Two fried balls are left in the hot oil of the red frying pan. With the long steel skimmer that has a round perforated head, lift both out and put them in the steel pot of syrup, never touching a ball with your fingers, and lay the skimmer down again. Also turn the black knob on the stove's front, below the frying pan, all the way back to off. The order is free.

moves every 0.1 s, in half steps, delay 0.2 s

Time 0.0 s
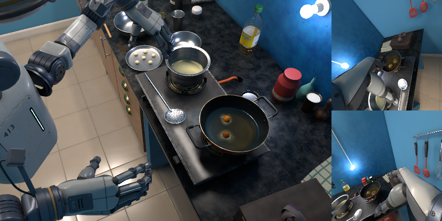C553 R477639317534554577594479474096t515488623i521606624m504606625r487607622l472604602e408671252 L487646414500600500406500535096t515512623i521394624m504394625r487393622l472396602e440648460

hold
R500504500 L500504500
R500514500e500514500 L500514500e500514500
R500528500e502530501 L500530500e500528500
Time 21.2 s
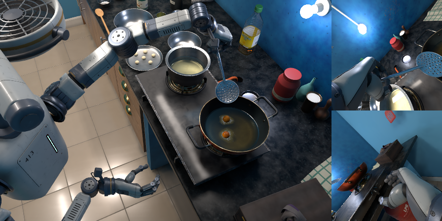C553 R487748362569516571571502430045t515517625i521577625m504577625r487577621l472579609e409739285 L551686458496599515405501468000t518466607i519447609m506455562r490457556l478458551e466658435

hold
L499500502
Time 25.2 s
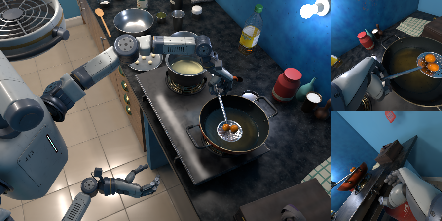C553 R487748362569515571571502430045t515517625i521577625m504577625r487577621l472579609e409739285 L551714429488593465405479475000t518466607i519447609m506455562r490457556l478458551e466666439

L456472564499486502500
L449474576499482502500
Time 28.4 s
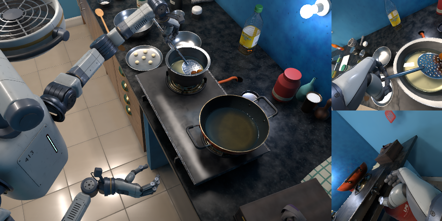C553 R487748362569516571571502430045t515517625i521577625m504577625r487577621l472579609e409739285 L505709501487598486441481421000t517466607i519447609m506455562r490457556l478458551e441684460

L498454504518500518500
L492444508512500512500e518456483
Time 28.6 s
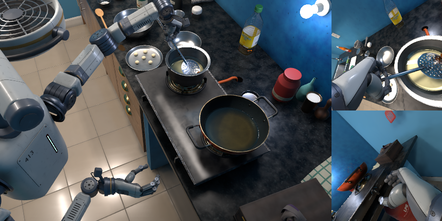C553 R487748362569515571571502430045t515517625i521577625m504577625r487577621l472579609e409739285 L506704500476597497443484419000t517466607i519447609m506455562r490457556l478458551e443674459

L487438510
L486436512495500496500
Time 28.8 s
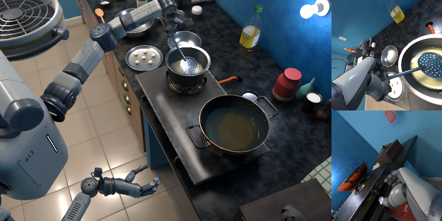C553 R487748362569515571571502430045t515517625i521577625m504577625r487577621l472579609e409739285 L505700501472596501444485419000t517466607i519447609m506455562r490457556l478458551e444670457

L488440512489500489500
L492458510488500488500
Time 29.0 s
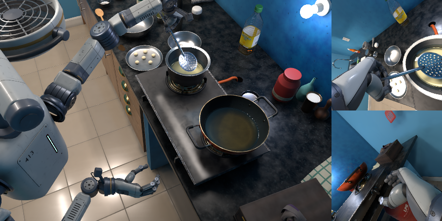C553 R487748362569515571571502430045t515517625i521577625m504577625r487577621l472579609e409739285 L504691502472596501444485419000t517466607i519447609m506455562r490457556l478458551e446664455

L496474505491500490500
L499488502
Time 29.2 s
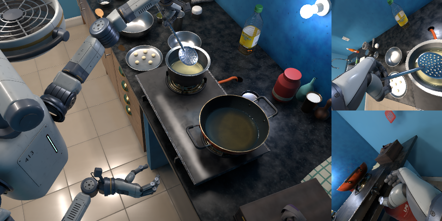C553 R487748362569515571571502430045t515517625i521577625m504577625r487577621l472579609e409739285 L503686503477597496443483420000t517466607i519447609m506455562r490457556l478458551e447661453

hold
hold
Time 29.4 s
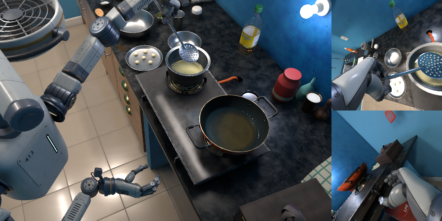C553 R487748362569515571571502430045t515517625i521577625m504577625r487577621l472579609e409739285 L503685503479598495442483420000t517466607i519447609m506455562r490457556l478458551e447660453

hold
hold
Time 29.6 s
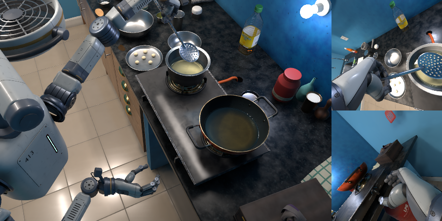C553 R487748362569516571571502430045t515517625i521577625m504577625r487577621l472579609e409739285 L503685503479598495442483420000t517466607i519447609m506455562r490457556l478458551e447660453

hold
hold
